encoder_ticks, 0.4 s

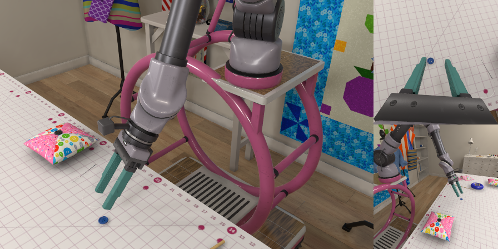R joints 71 41 -8 116 -123 17 -36, 286 -718 56, -18 -54 -82, -95 32 0, 44. Camera 802 -1003 582, -59 61 -53, 72 69 0
2853,2511,1954,3373,653,2239,1642,44

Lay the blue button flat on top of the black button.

2868,2552,1982,3345,618,2262,1664,48
